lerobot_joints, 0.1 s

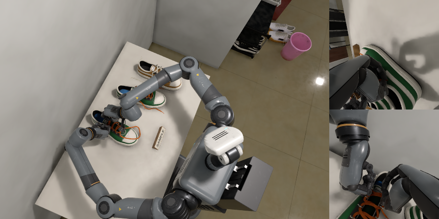R joints 72 50 -74 102 -135 61 -101, 577 -8 123, 8 14 -99, 100 4 8, 0, tips 16 40 107, 24 49 108, 6 45 64, -14 43 57. L joints 52 38 -52 62 -77 78 0, 602 34 84, 41 -69 -60, 86 9 49, 0, tips 17 -41 109, 24 -50 110, 6 -44 75, -13 -40 67. Torso joints 658. Base. Camera 238 274 1452, 8 -35 -93, -86 -50 11
{"right_j1.pos": 72.1, "right_j2.pos": 50.3, "right_j3.pos": -73.9, "right_j4.pos": 101.8, "right_j5.pos": -135.1, "right_j6.pos": 61.1, "right_j7.pos": -101.4, "right_grip.pos": 0, "right_thumb_x.pos": 16.4, "right_thumb_y.pos": 39.9, "right_thumb_z.pos": 107.0, "right_index_x.pos": 24.1, "right_index_y.pos": 49.2, "right_index_z.pos": 108.2, "right_middle_x.pos": 5.6, "right_middle_y.pos": 44.5, "right_middle_z.pos": 63.9, "right_ring_x.pos": -13.6, "right_ring_y.pos": 43.1, "right_ring_z.pos": 56.7, "left_j1.pos": 51.9, "left_j2.pos": 37.8, "left_j3.pos": -51.6, "left_j4.pos": 62.3, "left_j5.pos": -76.5, "left_j6.pos": 77.5, "left_j7.pos": 0.1, "left_grip.pos": 0, "left_thumb_x.pos": 17.2, "left_thumb_y.pos": -40.7, "left_thumb_z.pos": 108.7, "left_index_x.pos": 24.2, "left_index_y.pos": -50.5, "left_index_z.pos": 109.6, "left_middle_x.pos": 5.6, "left_middle_y.pos": -43.8, "left_middle_z.pos": 74.7, "left_ring_x.pos": -13.1, "left_ring_y.pos": -40.4, "left_ring_z.pos": 66.5, "t1.pos": 657.9, "forward.pos": 0.0, "left.pos": 0.0, "turn_left.pos": 0.0}

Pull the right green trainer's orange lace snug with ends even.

{"right_j1.pos": 73.9, "right_j2.pos": 52.0, "right_j3.pos": -72.6, "right_j4.pos": 103.8, "right_j5.pos": -132.3, "right_j6.pos": 63.1, "right_j7.pos": -102.2, "right_grip.pos": 0, "right_thumb_x.pos": 17.8, "right_thumb_y.pos": 44.4, "right_thumb_z.pos": 105.2, "right_index_x.pos": 24.1, "right_index_y.pos": 44.2, "right_index_z.pos": 105.3, "right_middle_x.pos": 5.6, "right_middle_y.pos": 44.6, "right_middle_z.pos": 64.3, "right_ring_x.pos": -13.5, "right_ring_y.pos": 43.2, "right_ring_z.pos": 56.9, "left_j1.pos": 53.5, "left_j2.pos": 39.6, "left_j3.pos": -52.7, "left_j4.pos": 64.2, "left_j5.pos": -78.3, "left_j6.pos": 78.3, "left_j7.pos": 4.8, "left_grip.pos": 0, "left_thumb_x.pos": 18.2, "left_thumb_y.pos": -46.6, "left_thumb_z.pos": 105.2, "left_index_x.pos": 23.7, "left_index_y.pos": -44.0, "left_index_z.pos": 105.6, "left_middle_x.pos": 5.6, "left_middle_y.pos": -43.8, "left_middle_z.pos": 72.2, "left_ring_x.pos": -13.1, "left_ring_y.pos": -40.4, "left_ring_z.pos": 64.0, "t1.pos": 657.9, "forward.pos": 0.0, "left.pos": 0.0, "turn_left.pos": 0.0}
